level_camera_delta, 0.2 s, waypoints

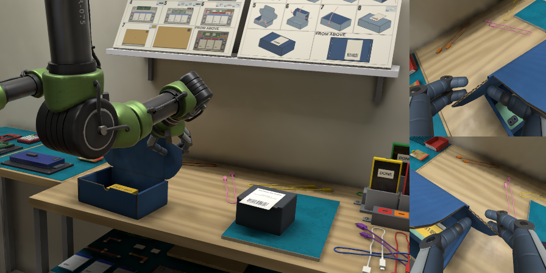R -75 328 1152, 7 74 66, 98 -18 10, 24, tips 0 -20 144, 12 21 146, -12 22 146. L -260 339 1273, 55 74 39, 41 17 -90, 29, tips 0 23 129, 12 -23 131, -12 -23 131. Base. Camera 1308, 1 24 97, 100 -5 0

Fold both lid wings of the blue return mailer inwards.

R500495499498524520502t500498501i500501501m500500501 L497495500482476492493t500496499i500503500m500503500 B500500500
